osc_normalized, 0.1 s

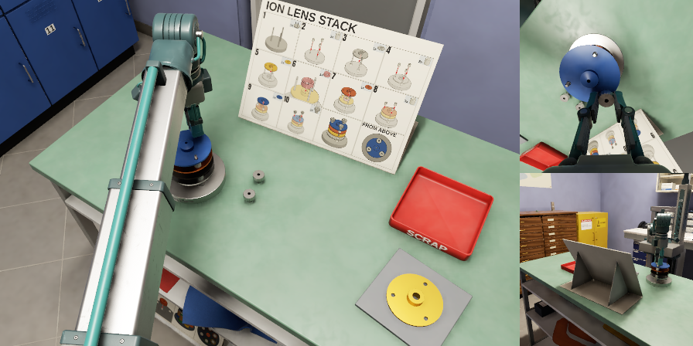R 760 393 144, 0 0 -100, 56 83 0, 25. Camera 273 -124 845, 50 36 -78, 55 -83 -3

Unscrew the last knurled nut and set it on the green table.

[0.000, 0.000, 0.000, 0.000, 0.000, 0.335, 0.58]
